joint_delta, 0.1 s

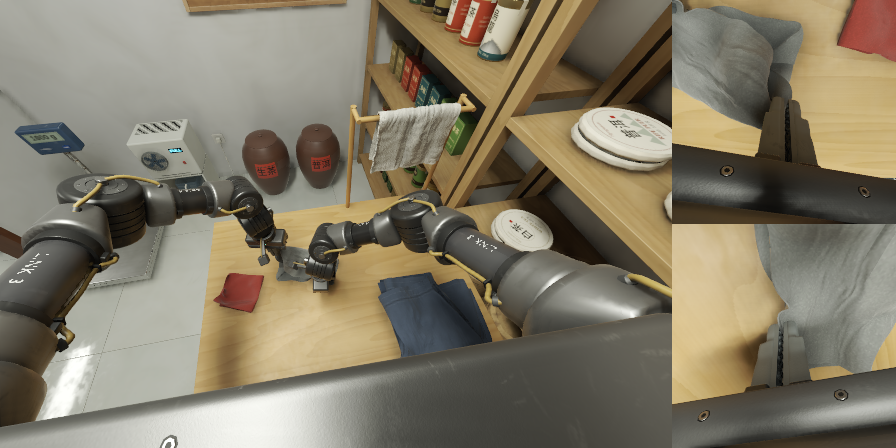R joints 60 -1 -114 68 -50 -31 74, 466 -8 820, 22 4 -98, 97 -13 21, 2. L joints 74 14 -112 75 -57 -12 -42, 545 128 912, 9 -5 -100, 22 97 -3, 2. Torso joints 938. Base. Head -9 54. Camera 122 -10 1624, 58 -9 -81, -15 -99 0

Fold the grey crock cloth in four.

R511510510526482495514501 L500500500501500500500503 B500500500 E499500
